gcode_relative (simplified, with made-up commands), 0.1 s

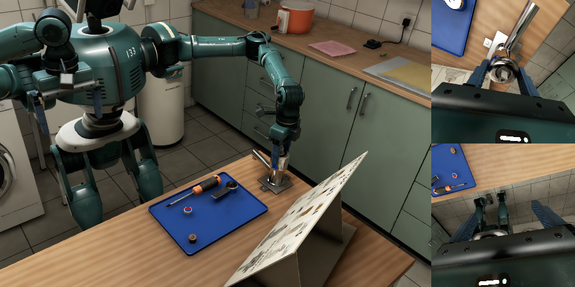R 351 -207 366, 0 0 -100, 0 -100 0, 110. L 499 362 117, 1 -1 -100, -24 97 -2, 58. Base. Camera 1101 -418 821, -63 53 -57, 62 78 5

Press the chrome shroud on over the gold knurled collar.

T2 G91 G1 X-0.1 Y0.1 Z0.3 A0.1 B-0.1 C0.1 S70.5
